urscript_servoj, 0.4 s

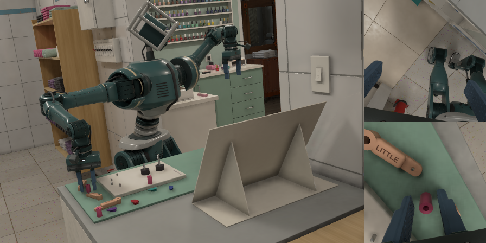R joints 91 116 -102 98 -92 79 -152, 206 -623 26, 0 0 -100, -71 -71 0, 32. L joints -9 121 37 124 -51 92 -133, 307 281 278, 0 0 -100, 0 -100 0, 110. Torso joints 384. Base. Camera 1291 -1471 529, -59 78 -22, 81 58 -11
servoj([1.5950, 2.0235, -1.7876, 1.7139, -1.6078, 1.3835, -2.6592]) # right
rq_move(182) # right
servoj([-0.1578, 2.1048, 0.6419, 2.1612, -0.8869, 1.6091, -2.3196]) # left
rq_move(0) # left
set_torso([0.384])
set_base([0.000, 0.000, 0.0000])

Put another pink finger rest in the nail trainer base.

servoj([1.6039, 2.0301, -1.7855, 1.7205, -1.6157, 1.3904, -2.6584]) # right
rq_move(255) # right
servoj([-0.1558, 2.1072, 0.6445, 2.1566, -0.8825, 1.6133, -2.3212]) # left
set_torso([0.381])
set_base([0.000, 0.000, -0.0001])
